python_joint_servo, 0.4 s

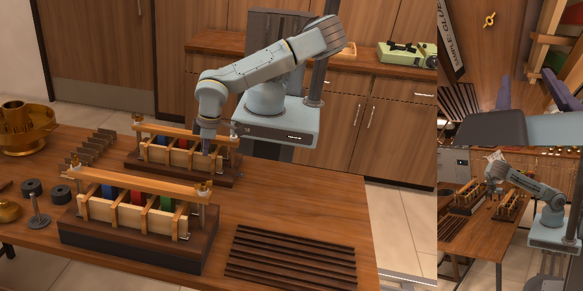R joints -33 59 -72 112 44 71 -15, 525 -112 134, 1 -7 -100, -95 -32 1, 49. Torso joints 591. Base. Camera 1417 124 704, -84 -19 -51, -24 97 5
arm.servo_j([-0.581, 1.026, -1.253, 1.946, 0.771, 1.231, -0.262])
arm.gripper.move(0.049)
torso.move(0.591)
base.move(0.000, 0.000, 0.000)

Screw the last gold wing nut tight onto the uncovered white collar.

arm.servo_j([-0.328, 1.111, -1.012, 1.710, 0.793, 1.171, -0.637])
arm.gripper.move(0.053)
